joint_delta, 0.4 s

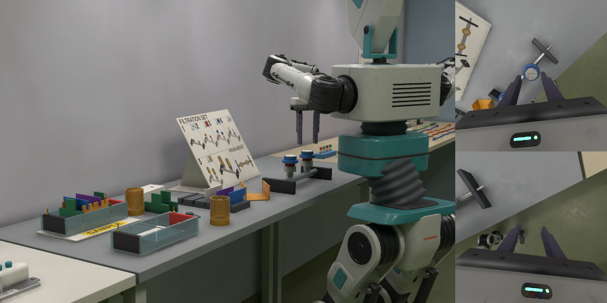R joints 116 66 -116 110 -81 85 -129, 420 -340 928, 0 0 -100, -18 -98 0, 56. L joints 103 -5 -102 61 108 -85 48, 496 -69 942, 0 0 -100, -28 -96 0, 53. Torso joints 330. Base. Camera -1387 1507 1281, 83 -53 -15, -54 -84 0

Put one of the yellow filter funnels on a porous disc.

R500499500500500500501500 L516558483577509519549523 B500500500
